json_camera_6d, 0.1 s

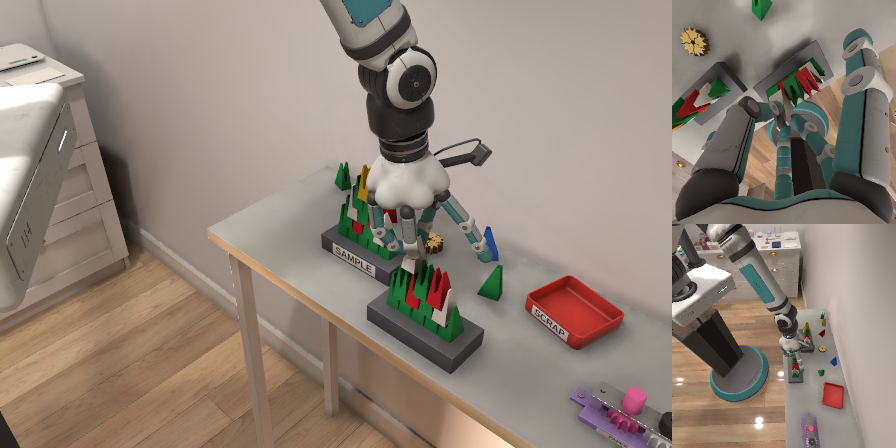R 107 26 808, 15 78 61, -68 53 -51, 13, tips 0 -16 147, 94 -31 143, 9 11 146, -8 11 146, -93 -30 143. Base. Camera 652, -2 -82 -58
{"arm": {"position": [0.107, 0.026, 0.808], "rotation": [0.720, 0.331, -0.610, -0.677, 0.530, -0.511], "gripper": 0.013, "thumb": [0.000, -0.016, 0.147], "index": [0.094, -0.031, 0.143], "middle": [0.009, 0.011, 0.146], "ring": [-0.008, 0.011, 0.146], "little": [-0.093, -0.030, 0.143]}, "base": [0.000, 0.000, 0.000]}

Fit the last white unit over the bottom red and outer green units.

{"arm": {"position": [0.107, 0.039, 0.818], "rotation": [0.720, 0.330, -0.611, -0.677, 0.530, -0.511], "gripper": 0.000, "thumb": [0.000, -0.009, 0.143], "index": [0.094, -0.031, 0.143], "middle": [0.009, 0.006, 0.144], "ring": [-0.009, 0.006, 0.145], "little": [-0.094, -0.030, 0.143]}, "base": [0.000, 0.000, 0.000]}
